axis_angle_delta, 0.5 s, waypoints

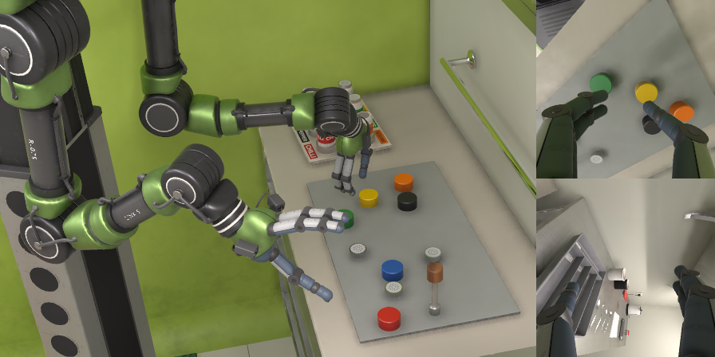R 531 -257 405, 98 -6 -20, 20 -2 98, 126, tips 0 -75 146, 12 74 147, -12 74 147. L 408 363 98, 0 1 -100, 30 95 1, 48, tips 0 33 146, 12 -32 146, -12 -32 147. Base. Camera 836 -1210 1246, -31 76 -57, 95 31 -10

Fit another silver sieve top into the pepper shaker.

right position: 0.0 0.0 0.0; rotation: 0.83 0.03 0.56 0.2; index: 0.0 0.0 0.0; middle: 0.0 0.0 0.0
left position: 3.2 -13.0 -1.6; rotation: -0.07 -0.04 -1.00 9.7; gripper: 4.7; thumb: 0.0 0.0 0.0; index: 0.0 0.0 0.0; middle: 0.0 0.0 0.0
base: 0.0 0.0 0.0
